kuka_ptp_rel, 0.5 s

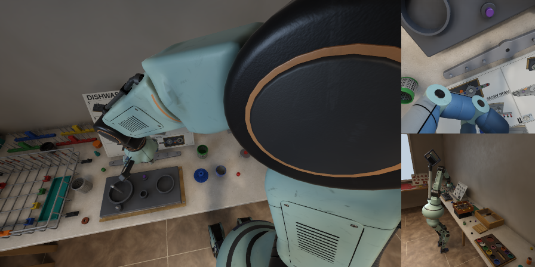R joints -49 16 110 -17 45 27, 315 335 165, 13 0 -99, 83 55 11, 84, tips 0 26 98, 71 41 147, -36 21 152. Torso joints 275. Base. Head -10 55. Camera 44 198 674, 57 -10 -82, -17 -98 0

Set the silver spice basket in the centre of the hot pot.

PTP_REL {A1 -5.24, A2 12.03, A3 -16.28, A4 7.26, A5 0.34, A6 -30.23}
GRIP(84.4)
SET_thumb({thumb_x 0.0, thumb_y 1.3, thumb_z -0.1})
